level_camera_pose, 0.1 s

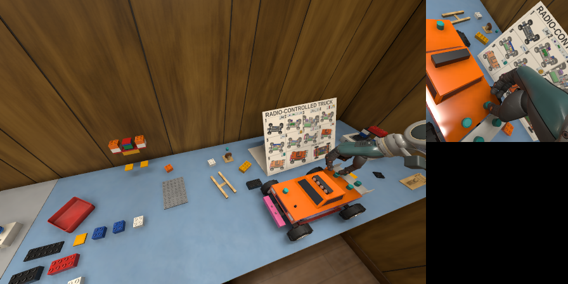R 455 429 319, 0 100 -5, -72 4 69, 16, tips 16 32 124, 24 63 125, 6 64 126, -10 40 66, -22 39 59. Base. Camera 1397, 0 67 74, 100 0 0
R614607330500600495428504569016t500500500i500500500m500500500r500500500l500500500 B500500500

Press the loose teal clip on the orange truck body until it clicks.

R615609328497600502428497569018t499498500l500500499
